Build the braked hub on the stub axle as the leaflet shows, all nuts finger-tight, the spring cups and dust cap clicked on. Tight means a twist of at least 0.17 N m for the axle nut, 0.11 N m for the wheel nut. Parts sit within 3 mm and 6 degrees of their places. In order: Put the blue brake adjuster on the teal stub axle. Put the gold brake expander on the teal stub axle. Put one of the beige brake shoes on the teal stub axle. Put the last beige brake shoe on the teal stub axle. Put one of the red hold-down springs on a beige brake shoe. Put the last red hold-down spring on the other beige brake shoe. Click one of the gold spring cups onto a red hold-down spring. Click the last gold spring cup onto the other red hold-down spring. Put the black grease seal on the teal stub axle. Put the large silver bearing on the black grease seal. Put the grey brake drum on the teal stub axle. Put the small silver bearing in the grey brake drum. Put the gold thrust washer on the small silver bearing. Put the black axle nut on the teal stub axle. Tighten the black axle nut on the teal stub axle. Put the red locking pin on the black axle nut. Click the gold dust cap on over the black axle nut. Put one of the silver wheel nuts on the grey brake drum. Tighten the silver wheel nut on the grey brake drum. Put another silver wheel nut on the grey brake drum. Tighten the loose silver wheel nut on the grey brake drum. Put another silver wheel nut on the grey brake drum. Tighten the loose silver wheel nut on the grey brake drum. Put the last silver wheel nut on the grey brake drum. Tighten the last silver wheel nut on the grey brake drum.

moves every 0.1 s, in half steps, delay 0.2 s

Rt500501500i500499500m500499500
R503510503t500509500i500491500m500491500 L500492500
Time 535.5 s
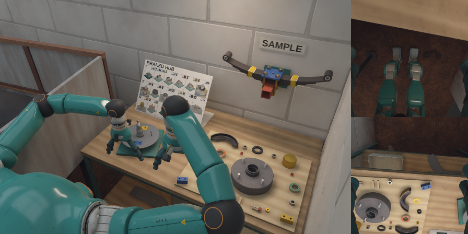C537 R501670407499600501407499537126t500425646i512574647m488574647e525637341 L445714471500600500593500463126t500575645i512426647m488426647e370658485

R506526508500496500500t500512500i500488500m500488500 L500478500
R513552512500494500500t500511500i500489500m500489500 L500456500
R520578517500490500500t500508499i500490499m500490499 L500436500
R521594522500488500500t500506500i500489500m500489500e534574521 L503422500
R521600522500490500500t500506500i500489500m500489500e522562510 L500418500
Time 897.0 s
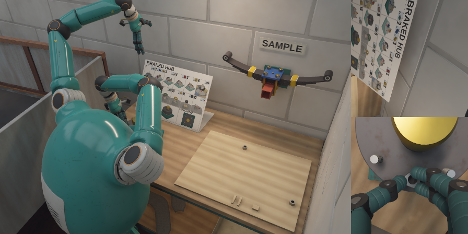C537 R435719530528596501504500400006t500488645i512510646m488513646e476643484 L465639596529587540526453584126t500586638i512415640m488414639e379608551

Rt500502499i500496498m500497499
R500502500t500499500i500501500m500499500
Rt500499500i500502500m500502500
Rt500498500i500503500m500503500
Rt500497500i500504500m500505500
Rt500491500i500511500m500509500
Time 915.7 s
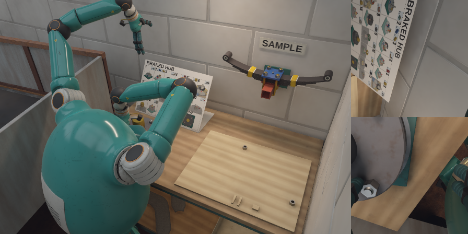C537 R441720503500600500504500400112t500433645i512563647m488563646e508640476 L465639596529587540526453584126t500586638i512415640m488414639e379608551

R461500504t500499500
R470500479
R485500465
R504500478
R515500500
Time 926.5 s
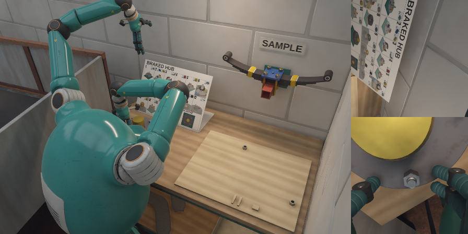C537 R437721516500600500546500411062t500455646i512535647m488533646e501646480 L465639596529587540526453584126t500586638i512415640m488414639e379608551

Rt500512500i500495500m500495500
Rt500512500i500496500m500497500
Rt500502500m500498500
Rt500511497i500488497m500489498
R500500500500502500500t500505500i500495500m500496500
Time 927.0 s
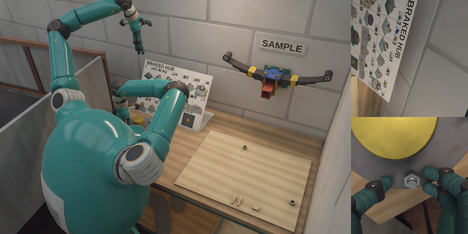C537 R437720517500600500547500412035t500471646i512523647m488524646e501646480 L465639596529587540526453584126t500586638i512415640m488414639e379608551

Ri500496500m500496500
R500500500500502500500t500502501i500503501m500497501
R500500500500502500500t500504500
R500500500500502500500t500505500m500496500
R500500500500502500500t500505500m500495500
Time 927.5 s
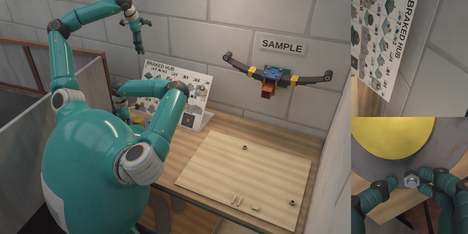C537 R438720516500600500546500411023t500477645i512519646m488517646e501646480 L465639596529587540526453584126t500586638i512415640m488414639e379608551

R500500500500502500500t500504500m500495500
R500500500500502500500t500505500m500499500
R500500500500502500500t500505500m500501500
R500500500500502500500t500505500
R500500500500506500500t500504498i500497499m500495498
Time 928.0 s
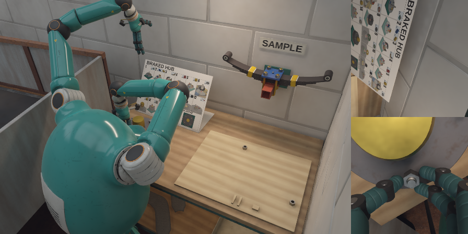C537 R437720516500600500544500410015t500485645i512520647m488513647e501646480 L465639596529587540526453584126t500586638i512415640m488414639e379608551

R502500501500528500500t500512495i500490497m500488496
R502500501500552500500t500514493i500488496m500487495
R503500499501566498500t500515492i500489496m500488495
R504500500501570498500t500518491i500488496m500487495
R504498500500568500500t500521489i500486495m500485493
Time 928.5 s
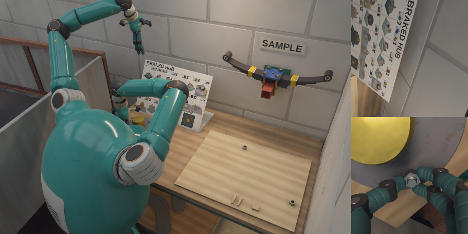C537 R437721517500600500519500402009t500487645i512517646m488511646e501645480 L465639596529587540526453584126t500586638i512415640m488414639e379608551

R505498498500566500500t500523487i500484494m500483492
R506498496500544500500t500526484i500480491
R504498495500518500500t500527483i500478490m500490494
Rm500493496
Rm500493496
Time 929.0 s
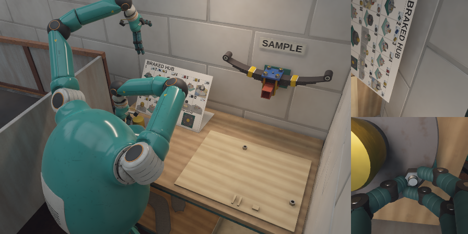C537 R438721517500600500469500405000t500489644i512517646m488497640e500643480 L465639596529587540526453584126t500586638i512415640m488414639e379608551

Rt500522487i500482492m500495497
Rt500509496i500493498m500498499
R505498494t500499500i500501500m500501500
R505498494500498500500t500498500i500502500m500502500
Rt500498500i500503500m500504501
R503500497500498500500t500498499i500504500m500506501
R503502497500494500500t500492500i500506501m500521506
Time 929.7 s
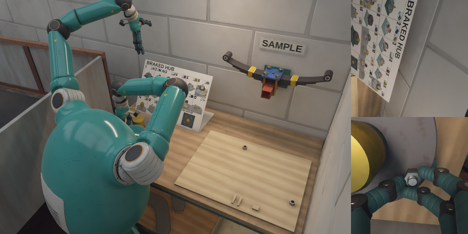C537 R438720517500600500469500405004t500486645i512518646m488496639e501642479 L465639596529587540526453584126t500586638i512415640m488414639e379608551

R503502499500474500500t500490501i500504501m500529508
R501502498499452497500t500493501i500501500m500534509
R502504496499440497500i500499500m500533508
R504506495498438499500m500529505
R500500500500460500500m500501501
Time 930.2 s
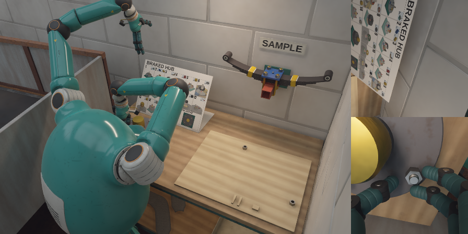C537 R438720517500600500487500401024t500477645i512523647m488512642e501643480 L465639596529587540526453584126t500586638i512415640m488414639e379608551

R497500501500484500500m500490499
Rm500487499
R500500500m500492499
Rt500503500i500497500
Rt500505500i500495500m500495500
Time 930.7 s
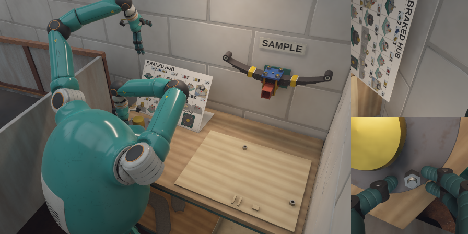C537 R438720516500600500517500401031t500476645i512522646m488527647e501645480 L465639596529587540526453584126t500586638i512415640m488414639e379608551

R501500498500502500500m500495500
Rt500504500i500495500m500495500
R501500498500502500500t500504500i500495500m500495500
Rt500504500i500495500m500495500
R500500500500502500500t500504500i500495500m500495500
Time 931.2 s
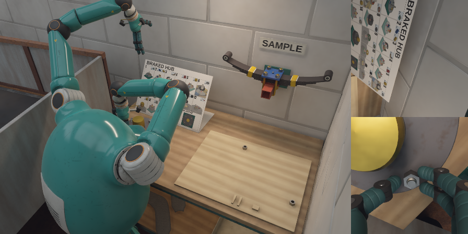C537 R438720516500600500516500401020t500481645i512518646m488520647e501645480 L465639596529587540526453584126t500586638i512415640m488414639e379608551

R499500502500504500500t500502500i500501500m500495500
R499500502500506500500t500499500m500495500
R500500500500520500500t500505498i500494498m500496498
R502500501502538501500t500517493i500484494m500488495
R502500501502550501500t500524488i500479492m500483492
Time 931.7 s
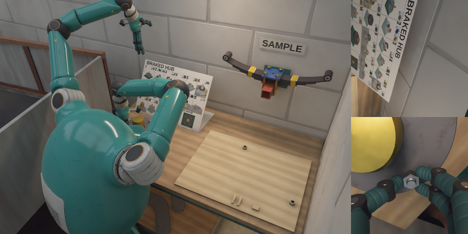C537 R438720516500600500513500401014t500484646i512516647m488514647e501645480 L465639596529587540526453584126t500586638i512415640m488414639e379608551

R502500501500550500500e495484497
R502500501500532500500t500525486i500478490m500482491
R501500498500512500500t500527484i500476489m500480490
R503498499t500530482i500473487m500478489
hold
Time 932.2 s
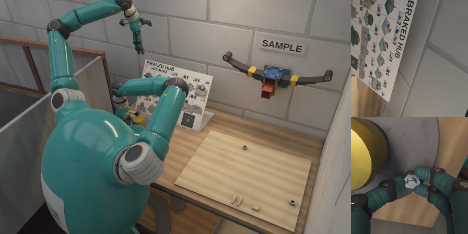C537 R438721516500600500476500403009t500487645i512514647m488512646e501642479 L465639596529587540526452584126t500586638i512415640m488414639e379608551

hold
R503498499501510498500
R502498501501522498500
R502498501500518500500
hold
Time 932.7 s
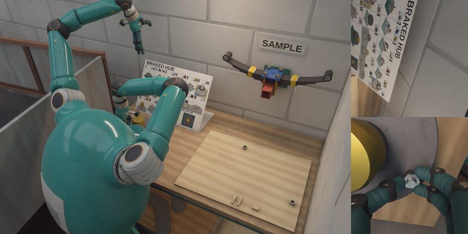C537 R438721516500600500473500404008t500487645i512514647m488511645e501642479 L465639596529587540526453584126t500586638i512415640m488414639e379608551

hold
R503498499t500517491i500484493m500489495
Rt500502500i500498500m500499500
Rt500499500i500501500m500501500
Rt500498500i500503500m500502500
Rt500497499i500503499m500503499
R503498499t500493500i500506500m500508500
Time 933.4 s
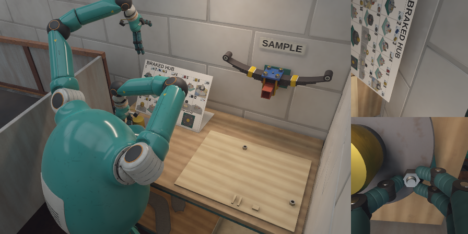C537 R438720516500600500465500406012t500485646i512516647m488512646e500641479 L465639596529587540526453584126t500586638i512415640m488414639e379608551

R500482500t500492500i500506500m500510500
R500460500m500508501
R500432500i500502500m500504501
R505414498500498500500t500499500
R530416496500488500500
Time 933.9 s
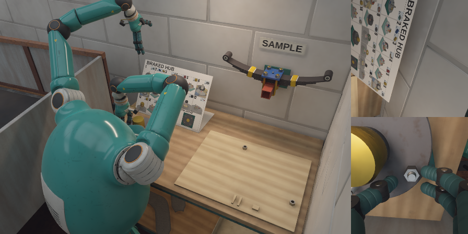C537 R438714516500600500465500406029t500476645i512522647m488522646e501639479 L465639596529587540526453584126t500586638i512415640m488414639e379608551

R560434495500474500500t500501500
R587474494498462499500
R603510492498456499500
R607528492498456499500
R607528492500456500500
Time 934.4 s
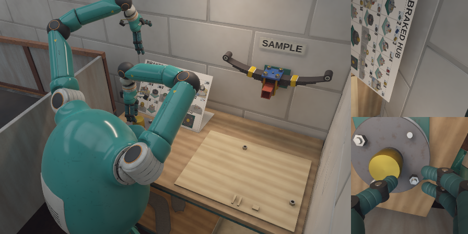C537 R453699515500600500486500401029t500476645i512523647m488523647e511631471 L465639596529587540526453584126t500586638i512415640m488414639e379608551

R608528490500454500500
R607528492498454499500
R607528492498454499500
R606528494500454500500
R607528492500454500500
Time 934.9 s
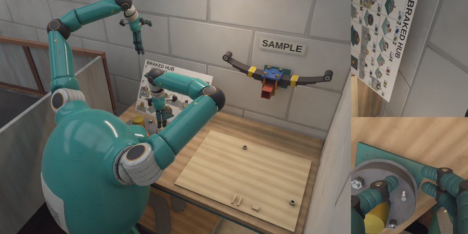C537 R482707513500600500528500404029t500477645i512523647m488523647e531640459 L465639596529587540526453584126t500586638i512415640m488414639e379608551

R607528492498454499500
R608528490498454499500
R607528492501454498500
R607528492501454498500
R607528492500454500500
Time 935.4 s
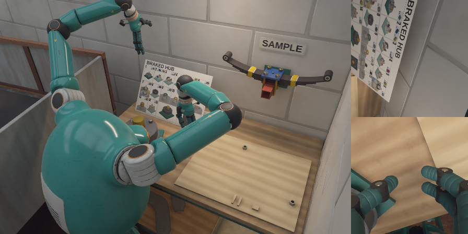C537 R512715511500600500566500425029t500477645i512523647m488523647e544648445 L465639596529587540526453584126t500586638i512415640m488414639e379608551

R605526491500454500500
R607526492500454500500
R607528492500454500500
R607528492500454500500
R606528494501454498500
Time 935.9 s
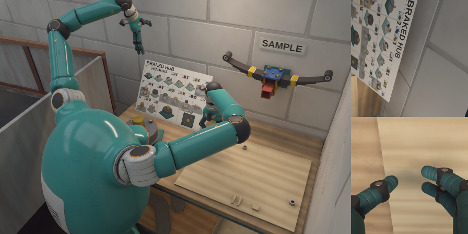C537 R541722509499600500591500459029t500477645i512523647m488523647e550655435 L465639596529587540526453584126t500586638i512415640m488414639e379608551

R604526493501454498500
R603526492500454500500
R596524493500456500500
R575520495501466498500
R552514497503476499500
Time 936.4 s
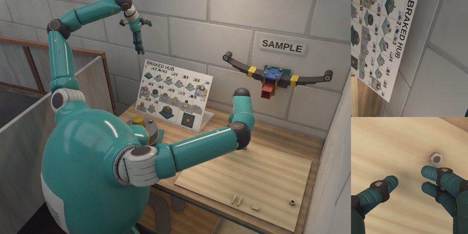C537 R570730506499600499600501500029t500477645i512523647m488523647e550661434 L465639596529587540526453584126t500586638i512415640m488414639e379608551

R525506498
hold
hold
hold
R498516508498492499500
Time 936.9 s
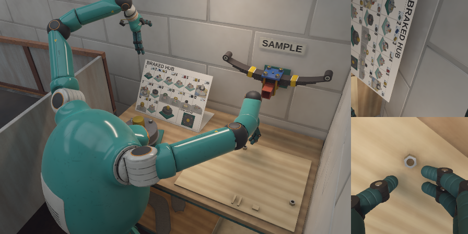C537 R579732505499600500599501515029t500477645i512523647m488523647e549664437 L465639596529587540526453584126t500586638i512415640m488414639e379608551

R497532516498488499500
R496540514500490500500
R498536508501492498500
R500532504
R500528500
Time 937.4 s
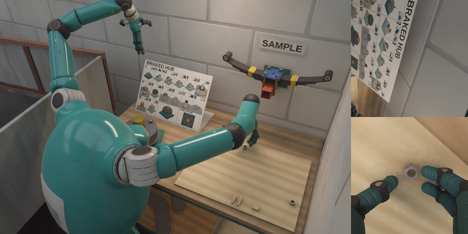C537 R579739508500600500598500521029t500477645i512523647m488523647e547667441 L465639596529587540526453584126t500586638i512415640m488414639e379608551

R500518500
hold
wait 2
Rt500504500i500494500m500495500
hold
Rt500504501i500494500m500495500
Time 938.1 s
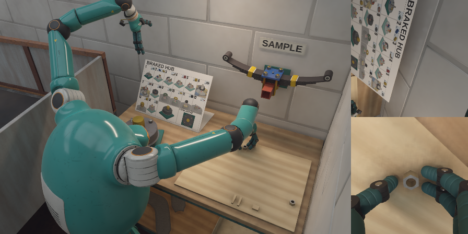C537 R579744508500600500597500523029t500477645i512522647m488523647e546670442 L465639596529587540526453584126t500586638i512415640m488414639e379608551

Rt500504501i500494500m500495500
Rt500505500i500494500m500495500
Rt500506500i500494500m500495500
Rt500506500i500494500m500494500
Rt500503499i500497499m500498499
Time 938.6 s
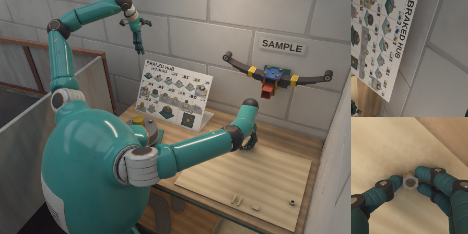C537 R579743508500600500597500523015t500483646i512514647m488516647e546670442 L465639596529587540526453584126t500586638i512415640m488414639e379608551

Rt500508496i500494497m500494497
Rt500512494i500491496m500491496
Rt500513494i500490496m500490496
Rt500513495i500490496m500490497
Rm500490496
hold
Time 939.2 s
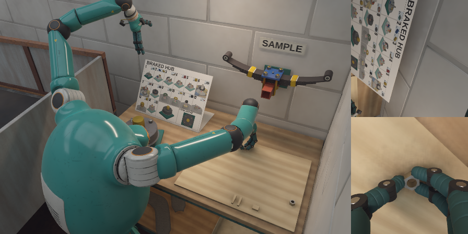C537 R579744508500600500597500523007t500487645i512510646m488513646e546670442 L465639596529587540526453584126t500586638i512415640m488414639e379608551

Rt500511495
Rt500506497i500495498m500495498
Rt500501500i500499500m500499500
Rt500499500i500501500m500501500
Rt500498500i500503500m500503500
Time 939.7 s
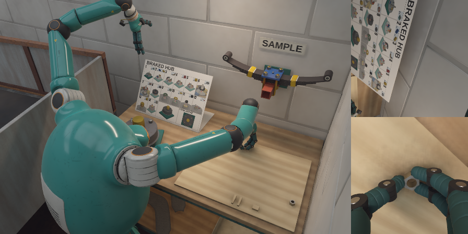C537 R579743508500600500597500523008t500486645i512510647m488513646e546670442 L465639596529587540526453584126t500586638i512415640m488414639e379608551

Rt500497500i500504500m500504500
Rt500496500i500505500m500504500
Ri500504500
Rt500499500
Ri500503500m500500499
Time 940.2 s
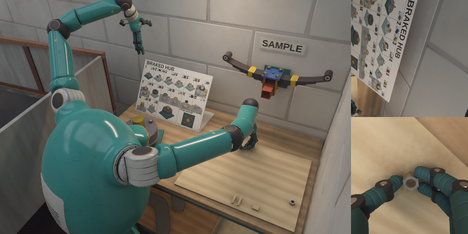C537 R579743508500600500597500523017t500482646i512515647m488518647e546670442 L465639596529587540526453584126t500586638i512415640m488414639e379608551

Rm500499500
R501500498t500499500
hold
R501500498
Rm500501500
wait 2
Rt500505500i500495500m500495500
hold
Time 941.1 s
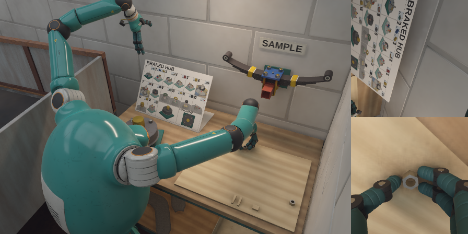C537 R579743508500600500597500523021t500481646i512518647m488519647e547670442 L465639596529587540526453584126t500586638i512415640m488414639e379608551

Rt500505500i500495500m500495500
Rt500501500m500495500
Rt500503499i500498499m500498499
Rt500508497i500494498m500495498
Rt500513494i500491496m500492496
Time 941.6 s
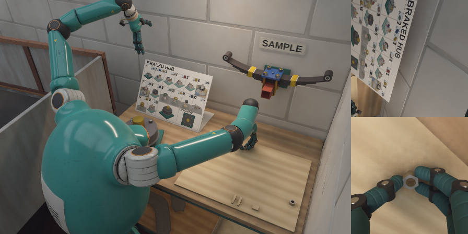C537 R579743508500600500597500523013t500484646i512515647m488514647e547670442 L465639596529587540526453584126t500586638i512415640m488414639e379608551

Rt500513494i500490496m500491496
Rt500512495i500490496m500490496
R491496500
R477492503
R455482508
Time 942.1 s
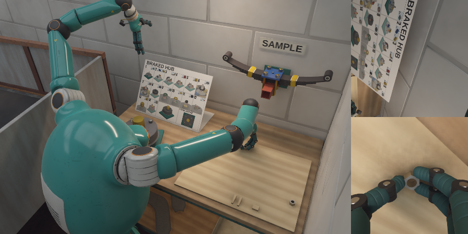C537 R579743508500600500597500523009t500487645i512513646m488513646e547670442 L465639596529587540526453584126t500586638i512415640m488414639e379608551

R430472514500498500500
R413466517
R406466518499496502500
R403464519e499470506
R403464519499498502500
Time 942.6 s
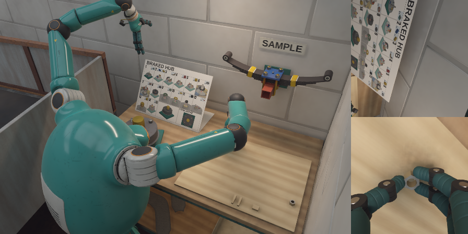C537 R561737511501600500597499524009t500487645i512513646m488513646e549666438 L465639596529587540526453584126t500586638i512415640m488414639e379608551

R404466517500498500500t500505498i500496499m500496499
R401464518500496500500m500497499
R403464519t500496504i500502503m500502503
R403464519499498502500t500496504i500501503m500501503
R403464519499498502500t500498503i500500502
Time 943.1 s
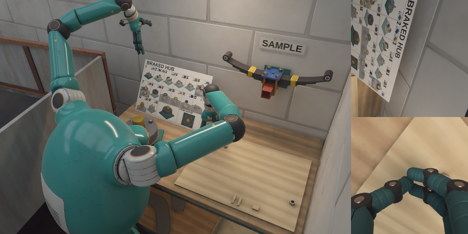C537 R535727516501600500596499527000t500496641i512505644m488505644e547659442 L465639596529587540526453584126t500586638i512415640m488414639e379608551

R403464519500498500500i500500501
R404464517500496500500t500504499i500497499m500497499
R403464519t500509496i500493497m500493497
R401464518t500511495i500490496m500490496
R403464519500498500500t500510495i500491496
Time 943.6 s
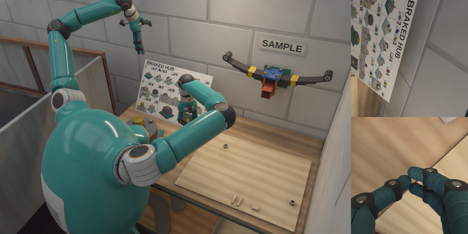C537 R508717521500600500596500529000t500495645i512505646m488506646e541653452 L465639596529587540526453584126t500586638i512415640m488414639e379608551

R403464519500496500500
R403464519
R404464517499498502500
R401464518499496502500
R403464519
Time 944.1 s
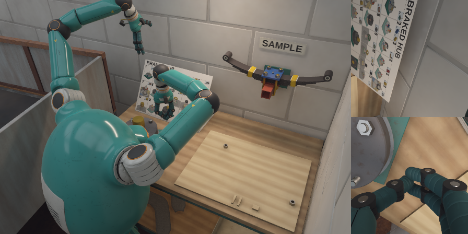C537 R482707527500600500595500531000t500497644i512503645m488503645e528648465 L465639596529587540526453584126t500586638i512415640m488414639e379608551

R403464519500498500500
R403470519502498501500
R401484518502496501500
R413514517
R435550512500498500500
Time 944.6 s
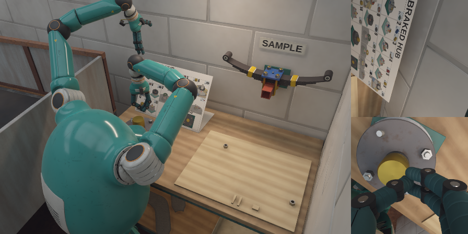C537 R455698532500600500594500533000t500497644i512503645m488503645e509642476 L465639596529587540526453584126t500586638i512415640m488414639e379608551

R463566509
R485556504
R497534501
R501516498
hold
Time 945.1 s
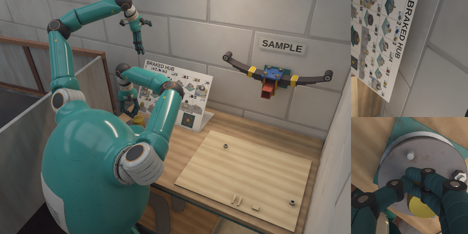C537 R443710534500600500594500535000t500497644i512503645m488502645e496648482 L465639596529587540526453584126t500586638i512415640m488414639e379608551

hold
hold
R498482508t500507496i500495497m500497498
R495460515t500496500i500505500m500506501
R501434507t500484501i500516501m500516501
R515428491t500480502i500519501m500519501
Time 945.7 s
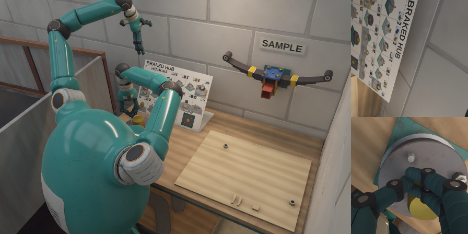C537 R442708536500600500594500535000t500497644i512503645m488503645e495648482 L465639596529587540526453584126t500586638i512415640m488414639e379608551

R552450478
R586484471
R603514473500502500500
R604530475
R600534478
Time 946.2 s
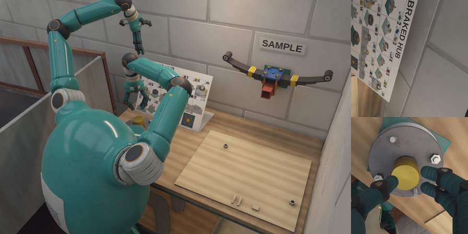C537 R455697532500600500594500535028t500477646i512522646m488522646e504641478 L465639596529587540526453584126t500586638i512415640m488414639e379608551

R600534478498502499500
R602536479
R600534478
R602536479500502500500e558516450
R600536478
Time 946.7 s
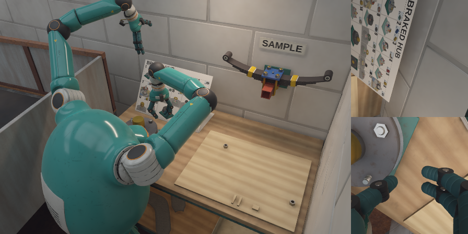C537 R483707525500600500594500533030t500476646i512523646m488523646e526647466 L465639596529587540526453584126t500586638i512415640m488414639e379608551

R600534480500502500500
R602534479
R600534478
R600536478500502500500
R600534478
